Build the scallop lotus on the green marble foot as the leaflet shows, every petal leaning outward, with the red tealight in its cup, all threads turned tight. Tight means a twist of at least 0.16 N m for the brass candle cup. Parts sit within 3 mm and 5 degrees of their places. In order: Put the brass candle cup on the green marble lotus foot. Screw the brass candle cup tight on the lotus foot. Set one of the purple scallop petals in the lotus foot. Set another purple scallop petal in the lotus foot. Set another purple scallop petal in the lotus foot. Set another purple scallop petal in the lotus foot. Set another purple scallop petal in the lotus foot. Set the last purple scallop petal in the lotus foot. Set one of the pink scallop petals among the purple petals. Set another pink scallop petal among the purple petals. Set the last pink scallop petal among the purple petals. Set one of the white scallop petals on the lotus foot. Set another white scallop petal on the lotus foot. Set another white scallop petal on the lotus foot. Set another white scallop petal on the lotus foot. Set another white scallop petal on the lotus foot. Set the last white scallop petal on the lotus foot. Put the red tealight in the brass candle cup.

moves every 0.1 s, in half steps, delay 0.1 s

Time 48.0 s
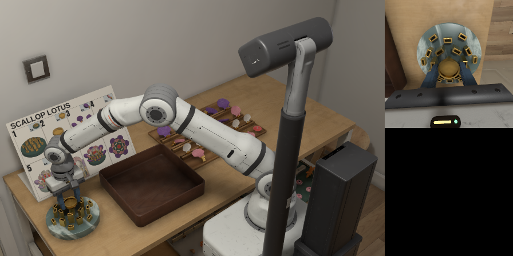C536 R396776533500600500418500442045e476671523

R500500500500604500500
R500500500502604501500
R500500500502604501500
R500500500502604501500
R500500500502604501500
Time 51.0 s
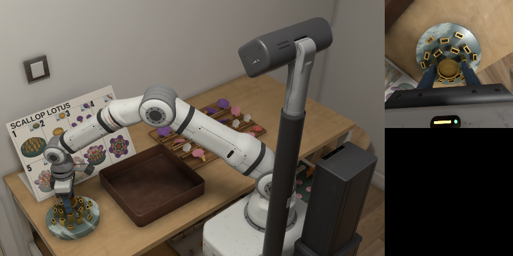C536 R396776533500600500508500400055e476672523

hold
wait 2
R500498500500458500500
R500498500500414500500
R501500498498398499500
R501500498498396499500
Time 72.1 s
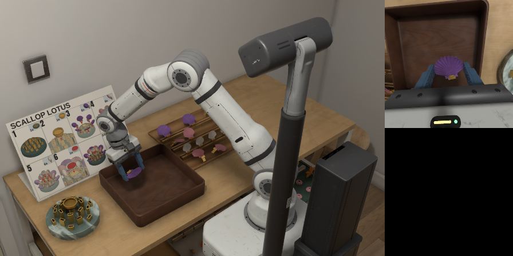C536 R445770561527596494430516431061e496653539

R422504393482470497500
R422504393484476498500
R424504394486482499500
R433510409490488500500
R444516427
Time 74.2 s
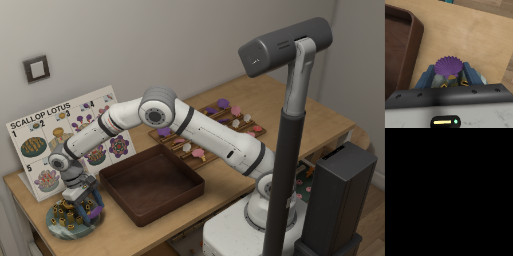C536 R418779525532594488449506414061e476672522

R501508498
R501506498
hold
R500502500
hold
R500502500500500500510
R500502500500500500508
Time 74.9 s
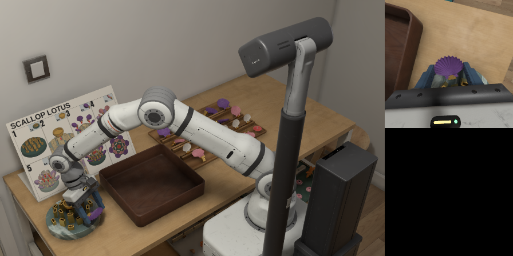C536 R418780525532594488449506414061e475673522

hold
hold
R500498500
R502482501
R505466511
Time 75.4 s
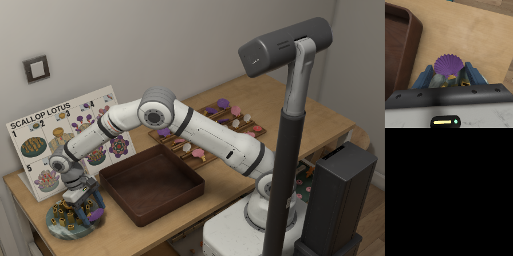C536 R418781525532594488449506414069e475673522

R520462544503508500500
R535468580507518500506
R545480608517542500500
R546490616526566499500
R544498612530584500500
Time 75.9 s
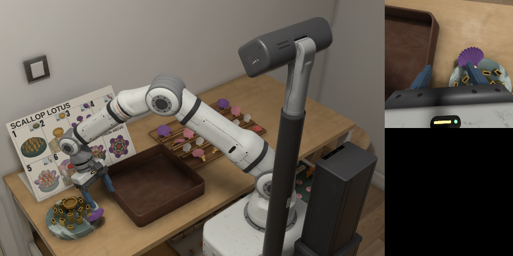C536 R425773540530595489436511424075e482665530

R542500605532594501500
R541500600532596501500
R539498598530598502500
R538500600529598504500
R540498601525598506500
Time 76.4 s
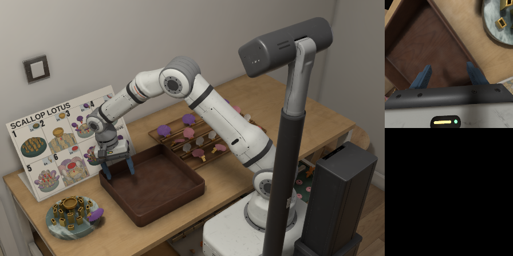C536 R436773568521598493402521504075e491659543

R541498600522600507500
R541500600522600507500
R538500600520600507500
R539498598517600510500
R539498598515600511500
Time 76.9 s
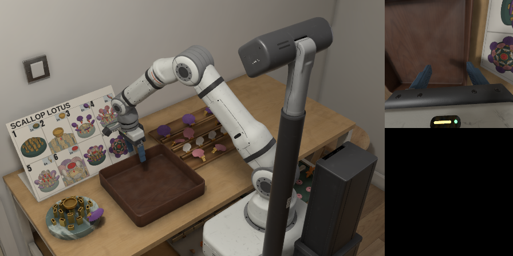C536 R447773596511599498446507584075e500657554

R539498598512600511500
R538500600511602513500
R540500601509600514500
R544500606507596515500
R544500612505588514500
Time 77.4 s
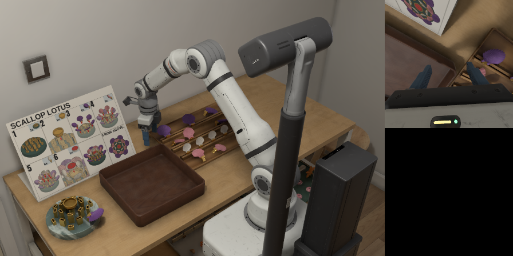C536 R458772623500600504536497593075e509658566

R542504605503564510500
R535508588501538506500
R523514559500518503500
R514518535
R505512514
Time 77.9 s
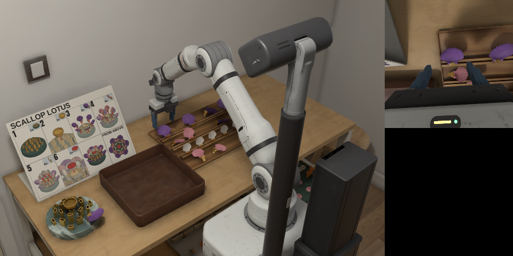C536 R468774647494600506578500563075e515666579

hold
R500498500
hold
R500502500
R500514500
R498530499
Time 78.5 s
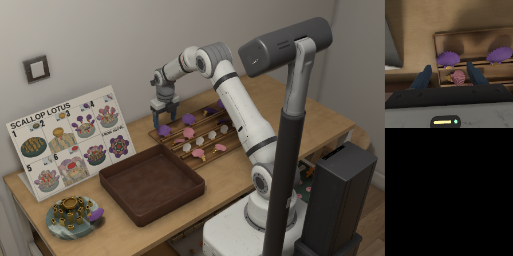C536 R469776649494600507578500563075e515667580

R497540500
R497542500
R499532502
R499522502
R499510502
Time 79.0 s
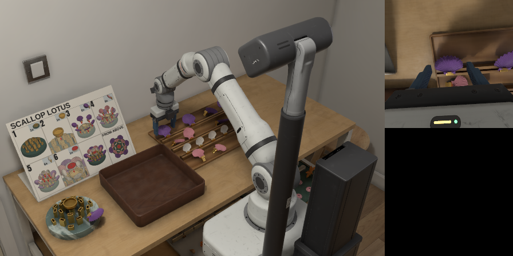C536 R468785650495600507578500563075e513672583

R500504500
hold
R500502500500502500476
R500500500
hold
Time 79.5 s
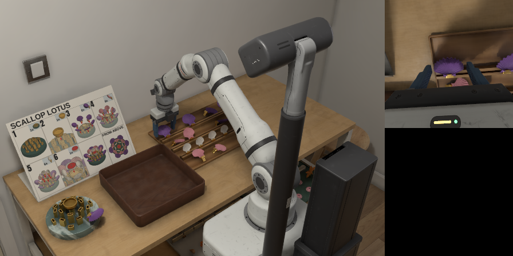C536 R468787650495600507578500562075e512673584

hold
hold
hold
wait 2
R500484500
R499466502
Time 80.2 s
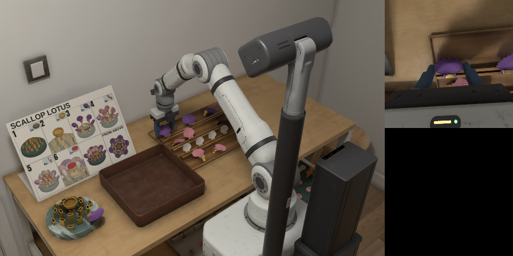C536 R468787650495600507578500562062e512673584

R496448502
R493434500
R479418485500498500500
R462408467
R442420440500496500500
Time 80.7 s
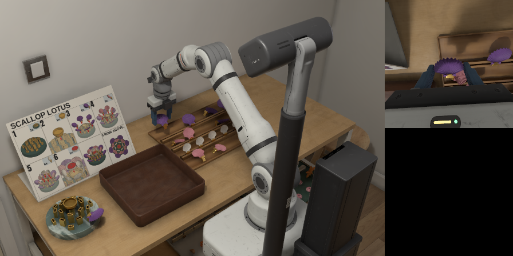C536 R465769648494600507578500563062e514666579

R426442418499492502500
R418466405500488503500
R416482401500486503500
R417498400500484503500
R417506400500484503500
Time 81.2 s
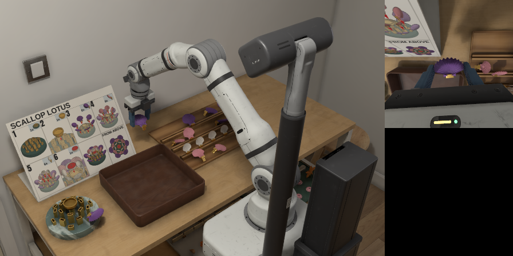C536 R444758625492599507572501570062e508657565

R419510398500484503500
R416512398500482503500
R417514400500482503500
R417516400500482503500
R419514398502484504500
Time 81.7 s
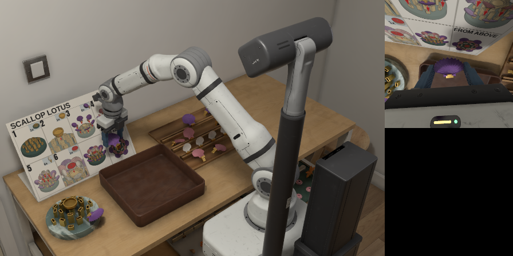C536 R422761598489599507559501580062e498658552

R419516398502484504500
R419514398502482504500
R417514400500482503500
R417514400500484503500
R419516398503484502500
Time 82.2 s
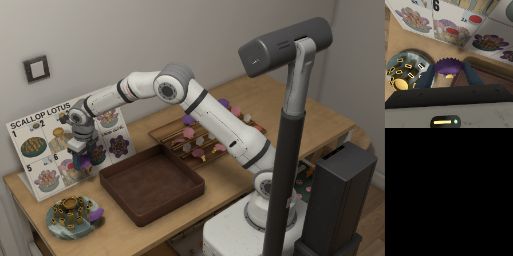C536 R399766570486599507546501589062e486664540

R420516399503486502500
R421516402500490503500
R429520414500492503500
R444524431
R466528458
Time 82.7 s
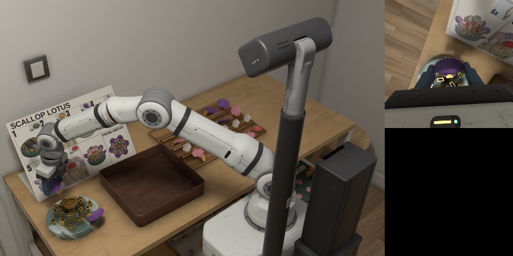C536 R378771545484598507537499593062e474677528

R486526482
R496516495
hold
hold
hold
hold
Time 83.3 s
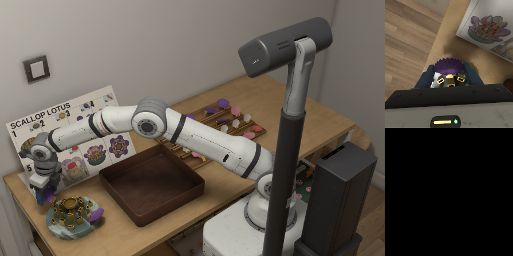C536 R375775541483598507537500593062e470683525

hold
R500504500499498502500
R500508503
R500510503
R500510500
R500508500
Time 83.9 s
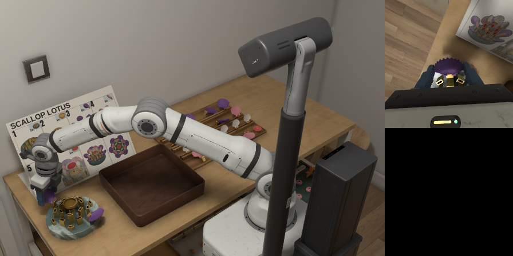C536 R375777542483598506536501593062e470683525

R500508500
R500510500
R500512500
R500510500
R500510500
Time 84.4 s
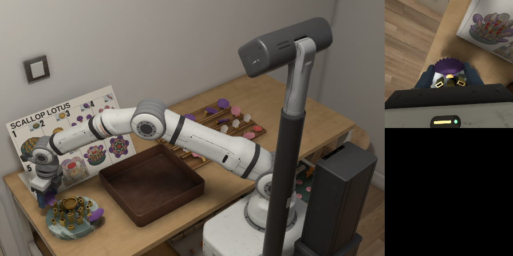C536 R375780542483598506536500593062e469685525

hold
hold
R501502498499500502510
R501502498499500502508
hold
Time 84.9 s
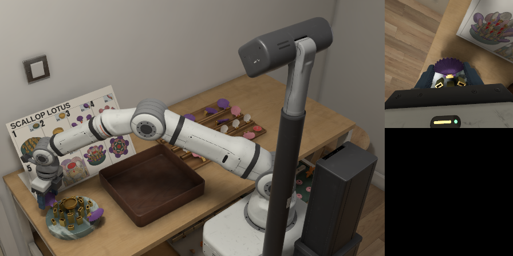C536 R375780542482598506536501593065e469685525

hold
R500496500
R502482501
R507466508
R532462534
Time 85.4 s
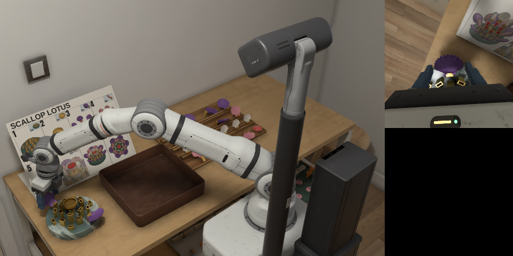C536 R375778542482598506536501593070e469684525

R561468562500502500506
R582480580
R591490589500504500500
R594496591501506498500
R595498594501508498500
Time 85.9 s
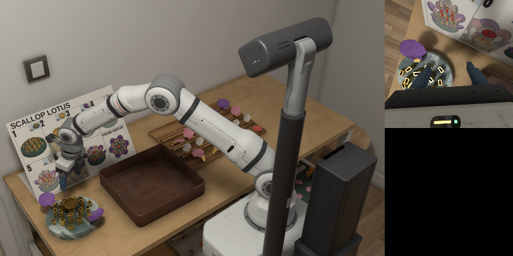C536 R394773560482598506538501592076e480669533

R595498594503510500500
R595498594502510501500
R596498593500510500500
R594500591501512498500
R593500593503512500500
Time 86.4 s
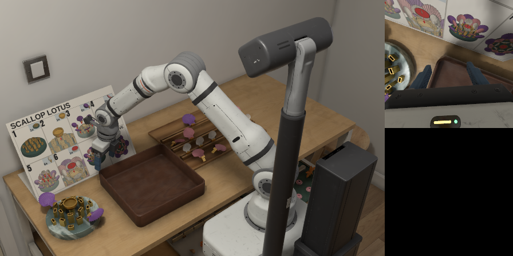C536 R420772586482598509546501589076e493658545

R593500593503512500500
R595500594502512501500
R593498593502512501500
R593498593500512500500
R593500593501510498500
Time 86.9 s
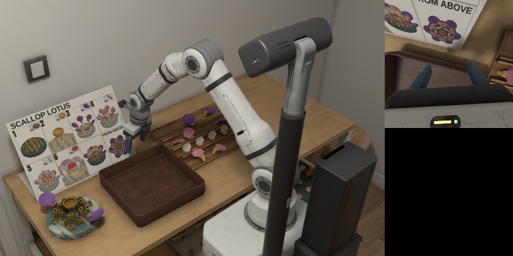C536 R446772611482598512556500583076e506654557

R595500594503510500500
R595500594502512501500
R593498593502512501500
R593500593502512501500
R593500593502512501500
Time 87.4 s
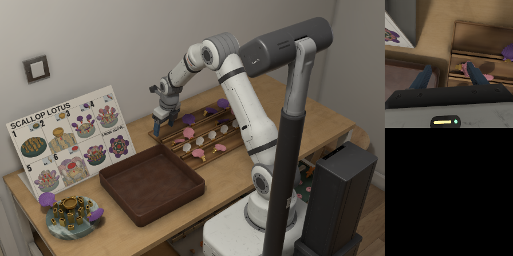C536 R471772636483597515564500577076e519654569

R595500594502512501500
R593500593503510500500
R593500593503510500500
R593500593502512501500
R595500594502512501500
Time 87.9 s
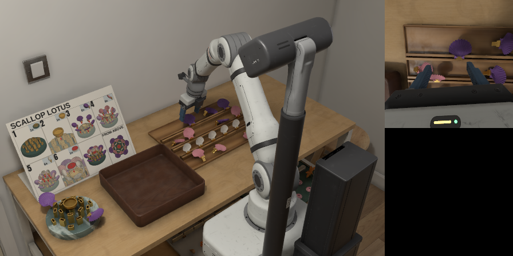C536 R497772661483597518571500570076e531658581

R595500594502510501500
R593500593502508501500
R593500593502508501500
R591502589502506501500
R580506581502504501500
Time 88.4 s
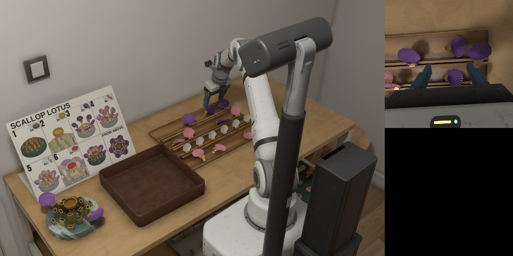C536 R522772686483597519577501564076e544669594

R565510567
R542514548
R522516528
R508510513
hold
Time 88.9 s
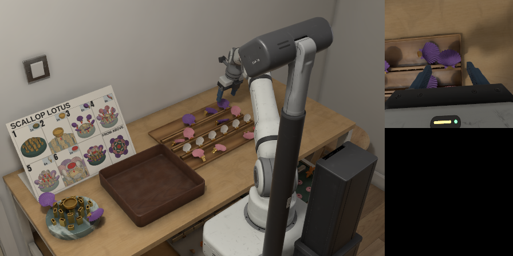C536 R535776700483597520578501563076e552683603

hold
hold
R496514502
R492530504
R491540506
R490540507501502498500
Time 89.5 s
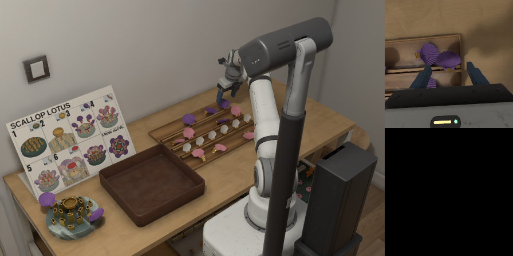C536 R534779701483596520578500563076e551685604

R492530507
R495522504
R499512502
hold
hold
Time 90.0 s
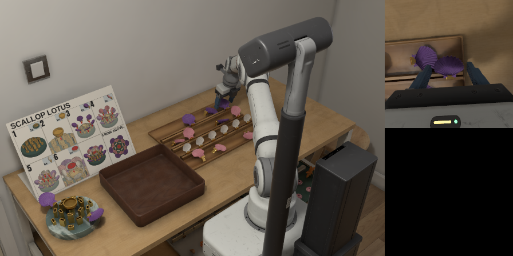C536 R533786702484597521578500562076e550691606

R500500500500500500476
hold
hold
hold
R500498500
hold
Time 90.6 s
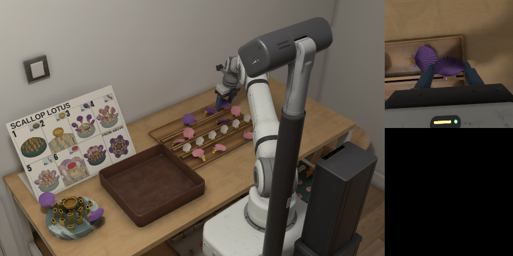C536 R533787702484597521578500562062e550691606

hold
hold
R499482502
R497464500
R488448493
R477444478500498500500
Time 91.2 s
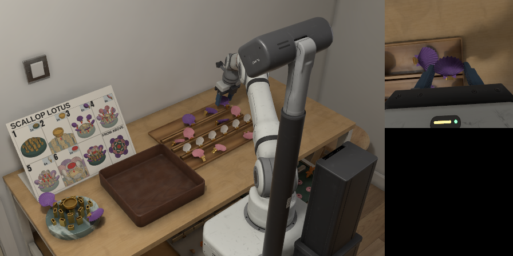C536 R532782702484597521578500562062e550689606

R453452448500496500500
R432464418500494500500
R417476400498490499500
R415482396497486498500
R414486397497482498500
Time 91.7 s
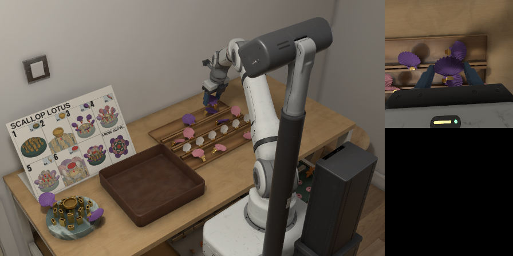C536 R516772684483597520574499567062e543671595

R415486396497478498500
R414486395496472499500
R415486396496468499500
R415488396497468498500
R414488395497468498500
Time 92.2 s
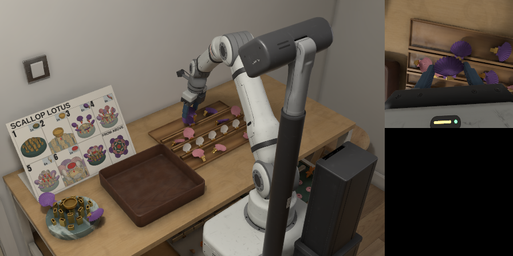C536 R492768656481597513556499583062e533657580

R414486395496468499500
R415486396496468499500
R415486396497468500500
R414486395496468502500
R414486397496468502500
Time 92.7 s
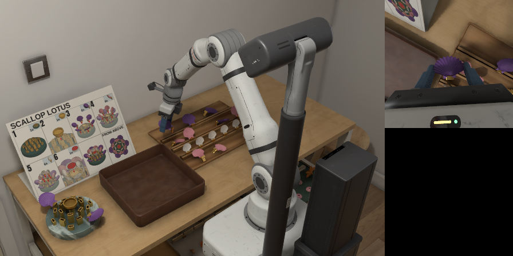C536 R469765627480598506530501596062e523650567

R414488397496468502500
R413486396498470503500
R414486395498470503500
R415486396498468503500
R414486397496468505500
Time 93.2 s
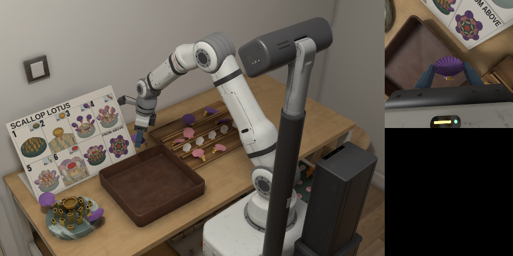C536 R445762599478597497501503600062e514647554

R414486397496468505500
R414486395498468506500
R414488394498470506500
R414488397498470506500
R414486397498468506500
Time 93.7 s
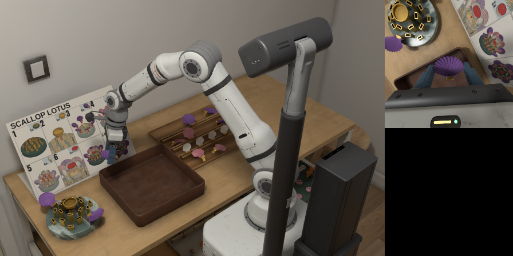C536 R422758571476596489472504596062e504648543

R414486395498468509500
R414490394498470509500
R414494397500474507500
R414502397498476506500
R414510397498480506500
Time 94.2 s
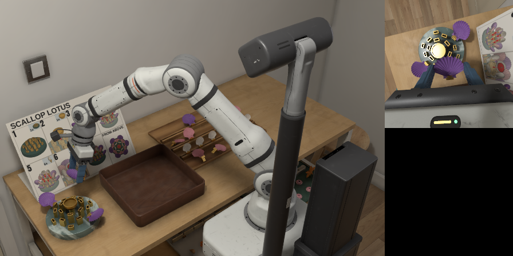C536 R399756543474595482446502584062e493654532

R416528401498486506500
R425546410499490504500
R442566433500494503500
R464574458500498503500
R483562483
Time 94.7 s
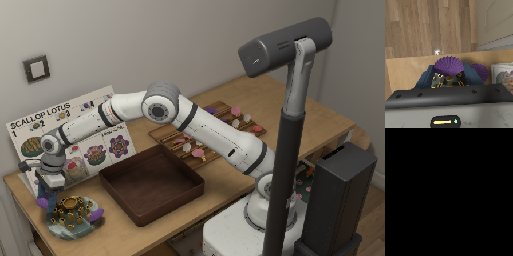C536 R380767520474594479437500578062e478669523

R496542495
R502520501
hold
hold
hold
hold
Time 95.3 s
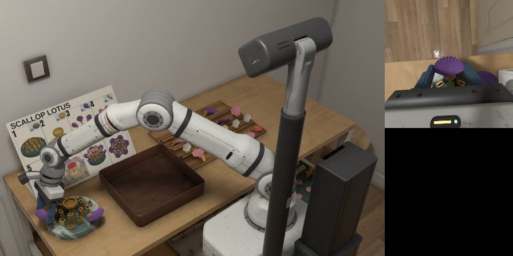C536 R378775519473594479438500578062e474674522

R500500500
R498504499
R498508499
R500510500
R500510500
R500510500
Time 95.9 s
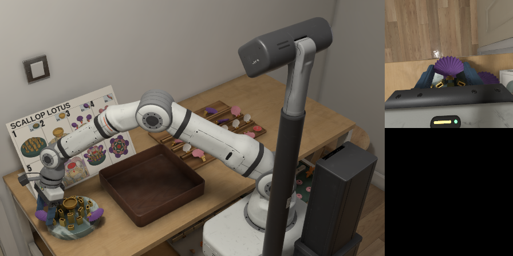C536 R378777519473594479438500578062e474675522

R500510500
R500510500
R500514500
R500510500
R500508500
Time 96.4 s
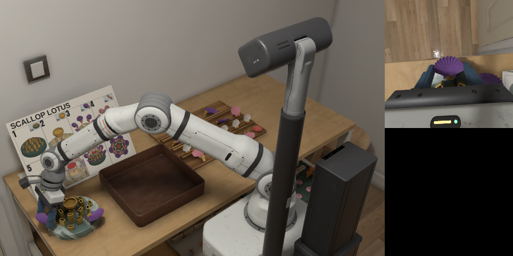C536 R378780519473594479438500578062e473677522

hold
R500502500
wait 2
R500500500500500500510
R500500500500500500508
hold
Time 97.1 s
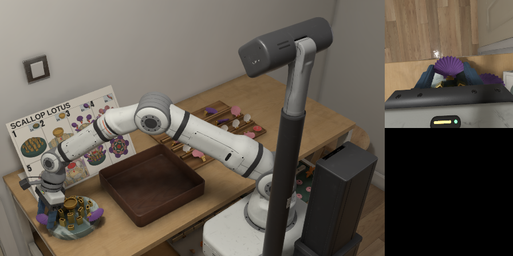C536 R378781519473594479438500578065e472677522

hold
R503492502
R508476506
R520458520
R539440541
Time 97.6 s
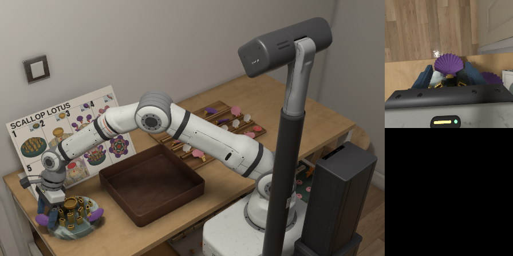C536 R379778519473594479438500578070e473676522

R557438564498504499500
R573450586498510496500
R581468599499518492500
R585482604500526490500
R586494605499534487500
